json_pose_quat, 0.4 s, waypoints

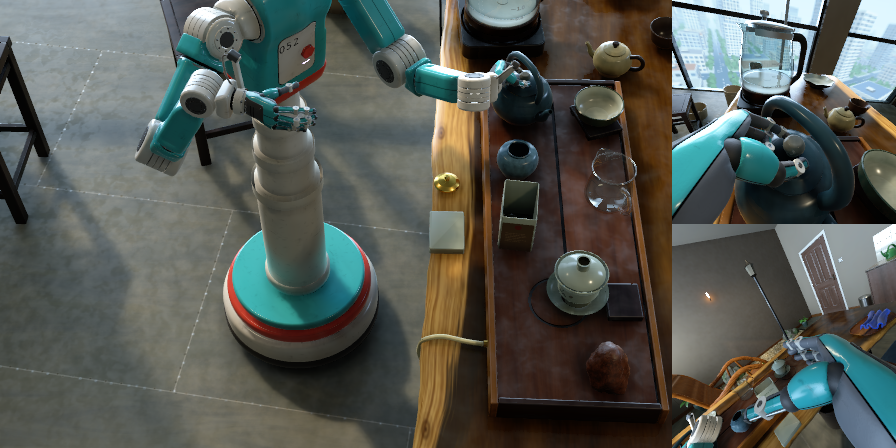R 331 -177 361, 34 94 -11, 94 -33 8, 63, tips 10 -8 81, 14 69 82, 3 70 83, -8 70 80, -19 69 68. L 391 301 137, 42 75 -51, 88 -47 4, 13, tips 10 -14 82, 11 -43 82, 4 -30 42, -6 -29 37, -14 -28 33. Camera 1286 -874 1507, -49 39 -78, 66 75 -4
{"right": {"position": [0.331, -0.177, 0.361], "rotation": [0.363, -0.591, -0.451, -0.561], "gripper": 0.063, "thumb": [0.010, -0.008, 0.081], "index": [0.014, 0.069, 0.082], "middle": [0.003, 0.070, 0.083], "ring": [-0.008, 0.070, 0.080], "little": [-0.019, 0.069, 0.068]}, "left": {"position": [0.391, 0.301, 0.137], "rotation": [0.240, -0.740, -0.454, -0.434], "gripper": 0.013, "thumb": [0.010, -0.014, 0.082], "index": [0.011, -0.043, 0.082], "middle": [0.004, -0.030, 0.042], "ring": [-0.006, -0.029, 0.037], "little": [-0.014, -0.028, 0.033]}}

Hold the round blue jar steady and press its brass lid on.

{"right": {"rotation": [0.363, -0.591, -0.451, -0.562]}, "left": {"position": [0.381, 0.259, 0.148], "rotation": [0.202, -0.779, -0.390, -0.448], "gripper": 0.020, "thumb": [0.010, -0.010, 0.082], "index": [0.010, -0.051, 0.082], "middle": [0.004, -0.029, 0.048], "ring": [-0.006, -0.027, 0.042], "little": [-0.013, -0.026, 0.039]}}
